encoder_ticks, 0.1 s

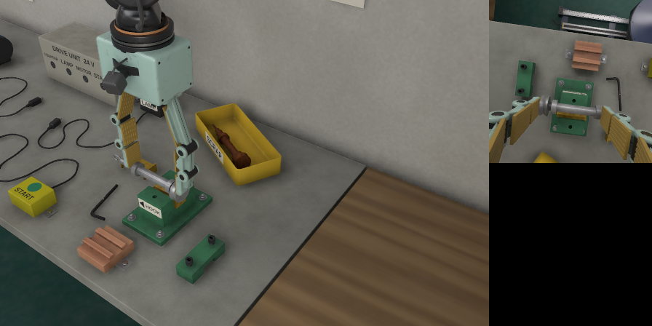R joints -40 44 102 -1 35 -49, 626 501 930, -1 -2 -100, -100 1 1, 110. Torso joints 164. Camera 1135 34 1482, -45 64 -62, 82 58 1
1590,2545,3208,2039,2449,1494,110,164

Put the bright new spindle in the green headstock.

1582,2559,3193,2048,2440,1495,105,164
